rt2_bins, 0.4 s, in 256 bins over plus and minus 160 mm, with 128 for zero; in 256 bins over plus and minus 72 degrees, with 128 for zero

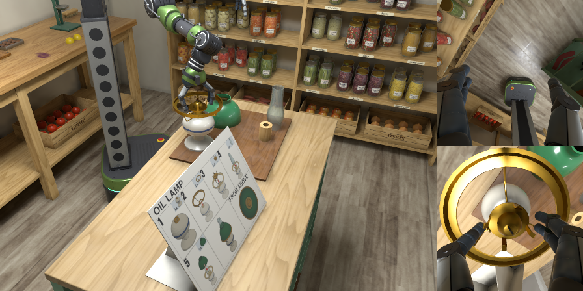R 260 -760 196, 11 2 -99, 97 20 11, 83, tips 0 -51 145, 12 49 146, -12 49 146. L 718 220 256, 4 0 -100, 0 -100 0, 126, tips 0 75 145, 12 -74 147, -12 -74 147. Base. Camera 43 -2011 886, 19 80 -57, 97 -23 0

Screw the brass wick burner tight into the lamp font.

0 128 128 124 128 128 190 86 128 128 128 128 128 128 128 128 128 128 128 128 128 128 128 0 128 128 128 128 128 128 128 128 128 128 128 128
